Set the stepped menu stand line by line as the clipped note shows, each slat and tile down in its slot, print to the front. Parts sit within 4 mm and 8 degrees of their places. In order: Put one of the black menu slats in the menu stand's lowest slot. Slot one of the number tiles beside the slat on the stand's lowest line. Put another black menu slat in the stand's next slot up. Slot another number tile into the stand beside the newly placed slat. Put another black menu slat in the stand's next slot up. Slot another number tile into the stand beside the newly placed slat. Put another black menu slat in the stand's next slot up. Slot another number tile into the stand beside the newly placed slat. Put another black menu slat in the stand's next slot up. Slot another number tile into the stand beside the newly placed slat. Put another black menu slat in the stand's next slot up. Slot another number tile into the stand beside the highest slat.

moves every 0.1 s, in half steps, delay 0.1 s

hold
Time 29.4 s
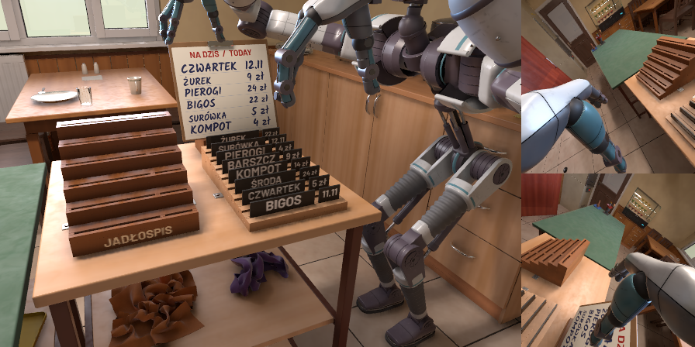C525 R456526520501600500407500464119t521486652i530630654m506630655e497521633 L523530383500600500594500535119t522514652i530370654m506370654e636546379

hold
Li501500500m501500500
Li503500500m502500500
Li503500500m503500500
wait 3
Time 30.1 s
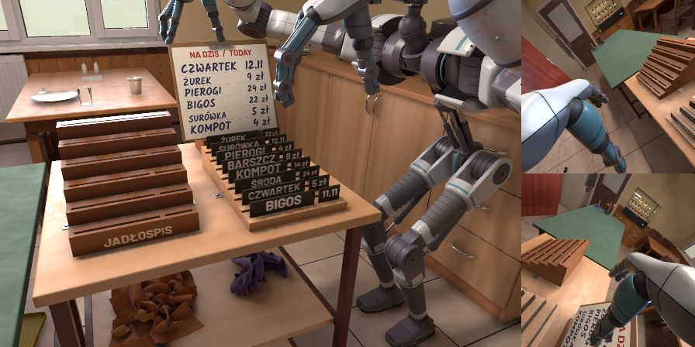C525 R456526520501600500407500464119t521486652i530630654m506630655e497521633 L523530383500600500594500535119t522514652i533371654m509370654e636546379

hold
R501498502 L500500500500502500500i501501501
R502488508 L500500500500514500500t500497501i501507501m500504500
R504472516 L500500500500526500500t500493501i500510501m500507500
R506450528 L502500499500532500500t500490501i500510500m500510500
R510432540 L500500500500532500500t500490500m500510500
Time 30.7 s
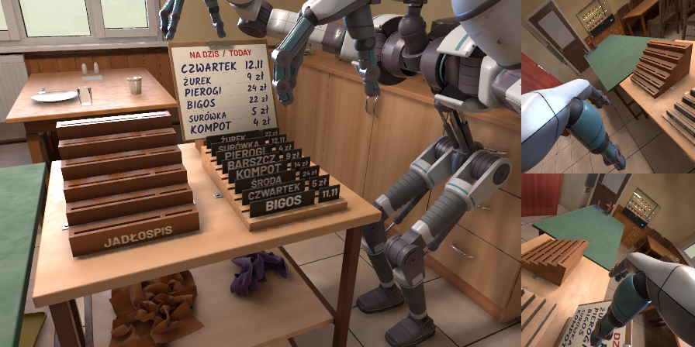C525 R456522522501600500407500464119t521486652i530630654m506630655e497520634 L523530383500600500597500523110t522508653i533381656m509375654e637546379

R512420548e515466519 L500498500500532500500t500490500i500505499m500511500
R513416550e517460518 L500500500500532500500t500490500i500507499m500511500
R513414550e517458516 L500500500503532501500t500490500i500510500m500511500
R512414548e517462516 L500500500502532499500t500489500i500510500m500510500
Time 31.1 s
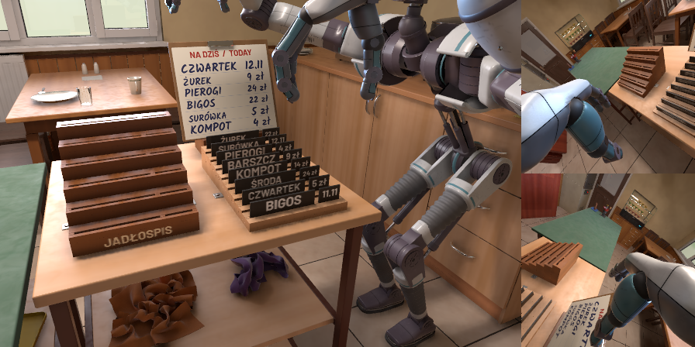C525 R459503534500600499407500464119t521486652i530630654m506630655e501511639 L523530383499600500600501495082t522494653i534391654m509391654e635548379

R510422544 L500500500500532500500t500489500i500511500m500510500
R509434538 L500500500500532500500t500489500i500511500m500510500
R506452528 L499502498502532499500t500490500i500510500m500511500
R503468519 L497502499502530499500t500491500i500510500m500511500
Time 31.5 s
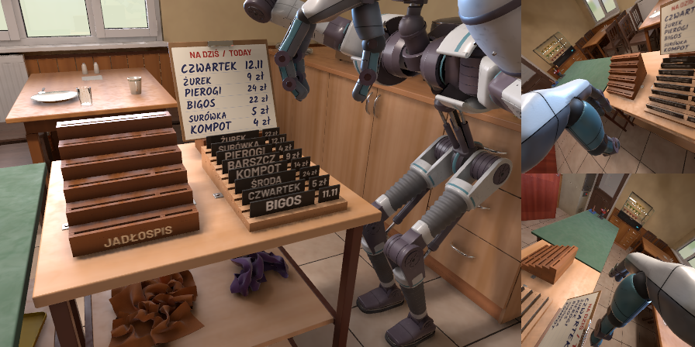C525 R462489542500600499407500464119t521486652i530630654m506630655e503506640 L523530383499600500597501474058t522482653i533404655m509403654e633548379

R500484509 L497500499500518500500t500491500i500510500m500511500
Lt500491500i500511500m500511500
Lt500490500i500505500m500505500
Lt500497500i500505500m500504500
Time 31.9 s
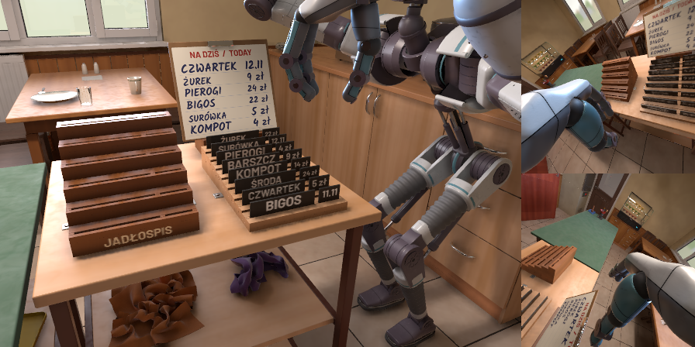C525 R462486543501600499407500464119t521486652i530630654m506630655e504504641 L523530382499600500593501463033t522470653i534417655m509417655e630549380

Lt500497500
Li500502500
Lt499500500 B501502500
Lt500497500 B502506499
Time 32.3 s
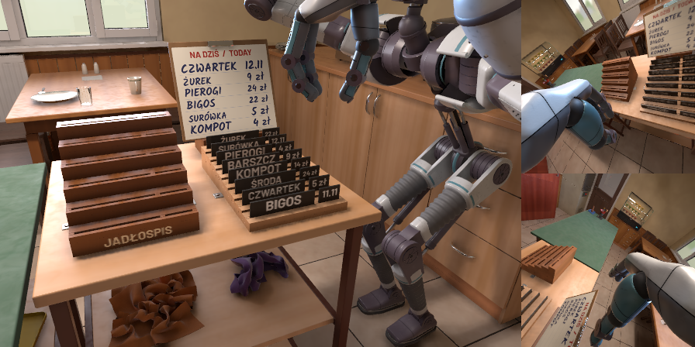C525 R462486543500600500407500464119t521486652i530630654m506630655e504504641 L523530382499600500593501463026t522466653i534420655m509419655e630549380

Lt500494499i500503499m500503499 B504512497
Lt500498500i500499500m501500500 B506518496
Li500499500m500499500 B509524495
Lm500499500 B510528494
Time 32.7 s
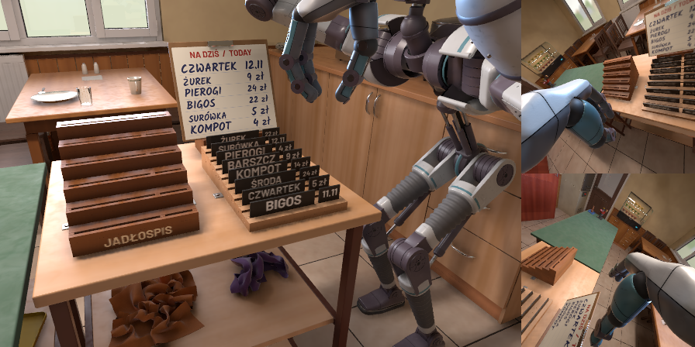C525 R462486538500600499406500465119t521486652i530630654m506630655e505504634 L521529376499600500593501462023t522463653i534420654m509420654e628549372

B511531493
B512534493
B513535493
B513536492
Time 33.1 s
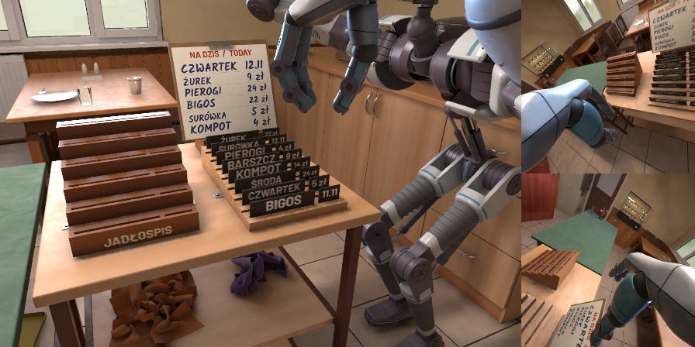C525 R462486527500600499406500467119t521486652i530630654m506630655e507504622 L518529364499600500592501461024t521464653i534420655m509420654e624549358

L500502500 B513535492
B512534492
R501500502 B511532493
B510529494
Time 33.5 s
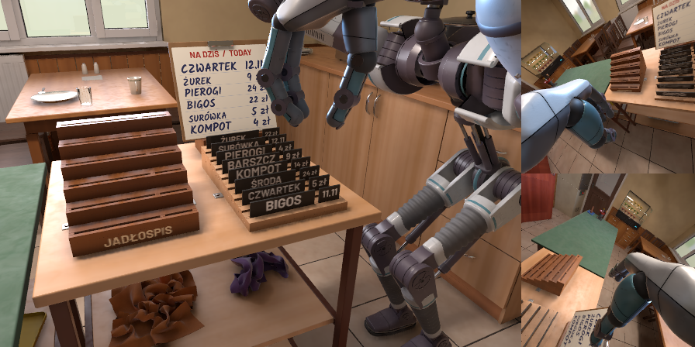C525 R461486516500600500405500469119t521486652i530630654m506630655e508504613 L514530352499600500591501459024t521464653i534420655m509420654e621549346

B509524495
B507519496
B505514497
B503508498
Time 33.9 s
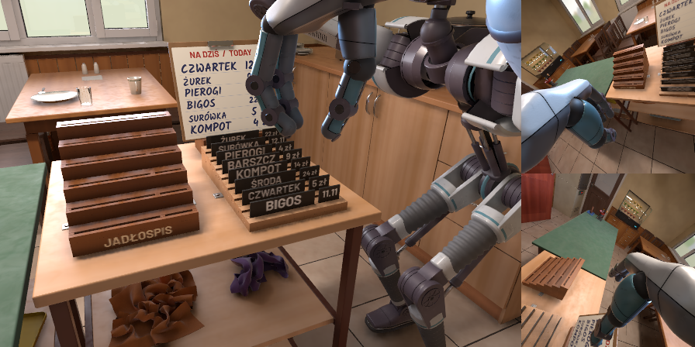C525 R461486508500600500404500470119t521486652i530630654m506630655e510504603 L511530344499600501590501457024t521464653i534420655m509420654e618549335

hold
hold
hold
L500500500
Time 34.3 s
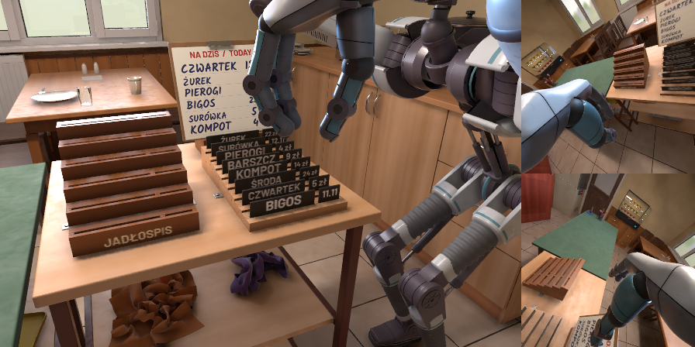C525 R461486508500600499404500471119t521486652i530630654m506630655e510504602 L511530343499600500590501457024t521464653i534420655m509420654e617549333

hold
hold
hold
hold
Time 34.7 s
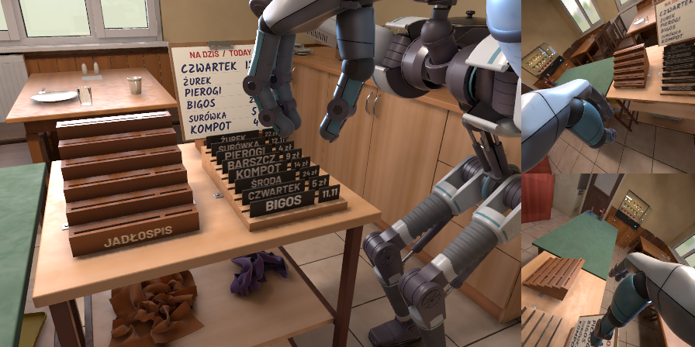C525 R461486508500600500404500471119t521486652i530630654m506630655e510504602 L511530343499600500590501457024t521464653i534420655m509420654e617549333

L500508516
L496518534
L494530557
L493538576
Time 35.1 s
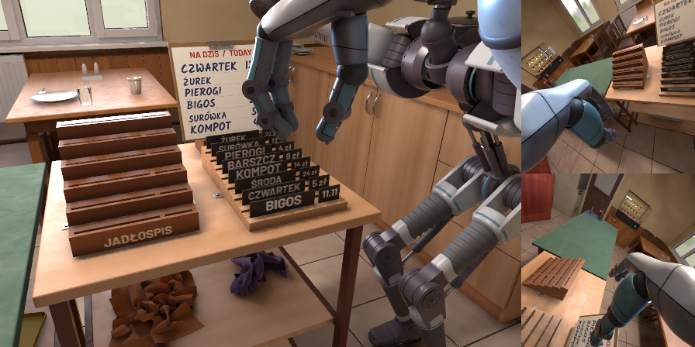C525 R461486508500600500404500471119t521486652i530630654m506630655e510504602 L510532348499600500590501457024t521464653i534420655m509420654e618550333

L493546588503506505500
L493548592507512510500
L495550593510514510500e524528498
L494550594511516512500
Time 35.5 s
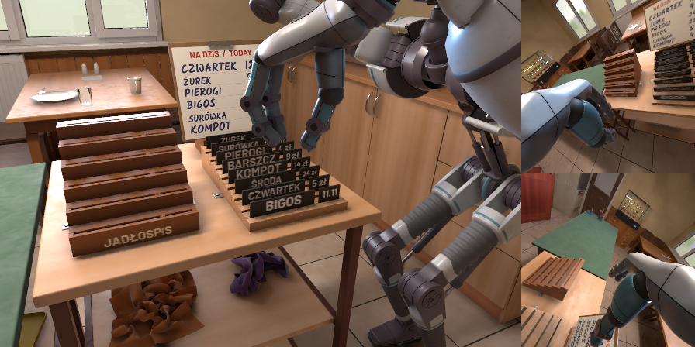C525 R461486508501600499404500471119t521486652i530630654m506630655e510504602 L509542367495600503588506452024t521464653i534420655m509420654e620555333

L493550592510516515500
L493550592510516515500
L494550594510516515500
L494550594511518512500
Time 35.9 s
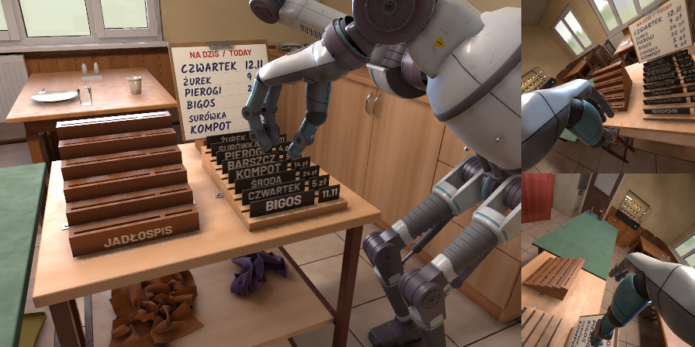C525 R461486508500600500404500471119t521486652i530630654m506630655e510504602 L507553387486599510581517444024t521464653i534420655m509420654e624562333

L494550590511516512500e499532507
L493546583509514513500
L494540574507510510500
L494536565505506504500
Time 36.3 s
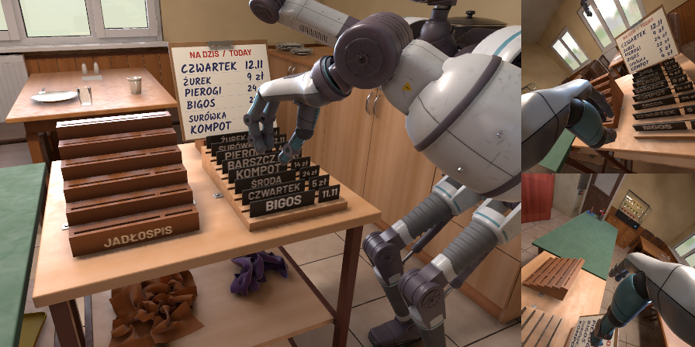C525 R461486508501600500404500471119t521486652i530630654m506630655e510504602 L505563406479596518572528437024t521464653i534420655m509420654e624569334

L495528555
L497524545
L496516531
L498512522
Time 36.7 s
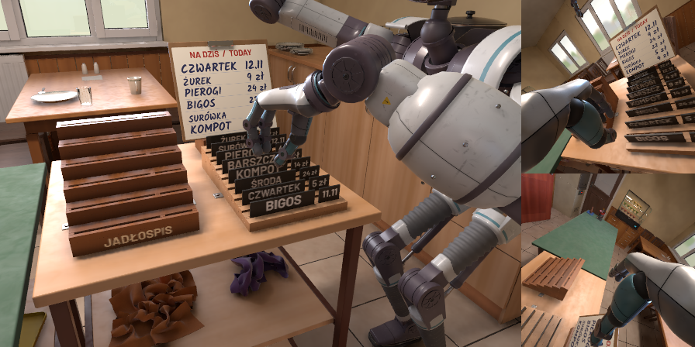C525 R461486508500600500404500471119t521486652i530630654m506630655e510504602 L504569418478596519571529436024t521464653i534420655m509420654e620575337

L498510510
L499508503
L500504500
hold
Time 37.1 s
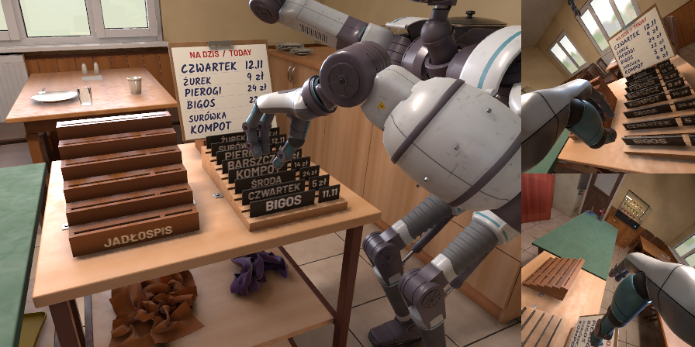C525 R461486508500600500404500471119t521486652i530630654m506630655e510504602 L504570420478596519571529436024t521464653i534420655m509420654e619576337

hold
L501504515497510499500
L503510535495520496500
L503520560494524494500
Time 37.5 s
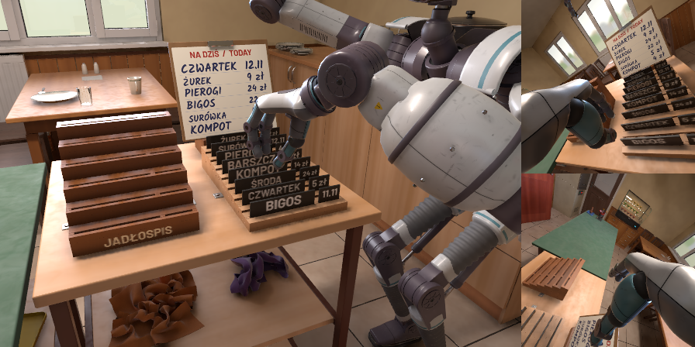C525 R461486508500600500404500471119t521486652i530630654m506630655e510504602 L505571422480596519568528432024t521464653i534420655m509420654e618576337

L505526581494522497500e442516522
L509530597494522497500e435518526
L511528601494524497500e428520532
L510530599494524494500
